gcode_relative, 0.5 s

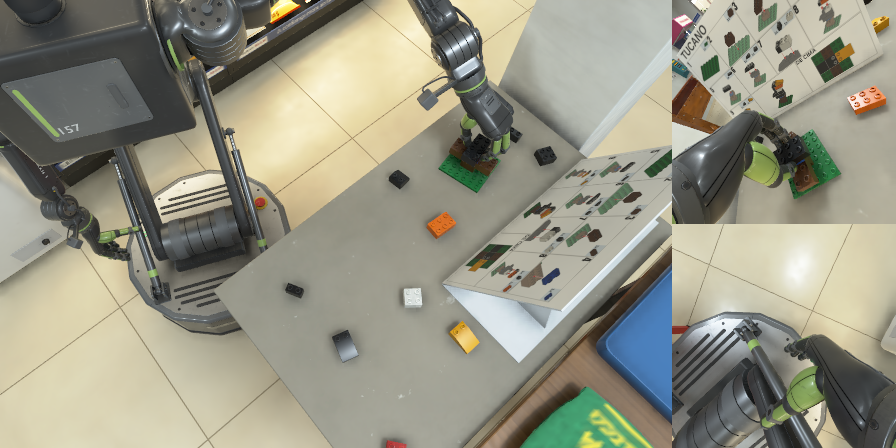R 8 -187 380, 2 78 -63, 27 -61 -74, 96, tips 15 -12 123, 21 106 124, 4 106 125, -13 107 122, -28 104 102. L 227 654 810, 2 4 -100, -83 -55 -4, 26, tips 15 -26 124, 24 -67 125, 6 -67 126, -10 -43 56, -22 -42 51. Base. Camera 650 244 1624, -39 10 -92, 29 96 -2

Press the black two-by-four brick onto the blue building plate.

T2 G91 G1 X1.4 Y1.3 Z4.9 A0.0 B0.0 C0.0 S35.9
T2 M100 (thumb) -2.2 26.8 6.8
T2 M100 (index) 1.2 -15.6 2.6
T2 M100 (middle) 0.4 -17.6 4.2
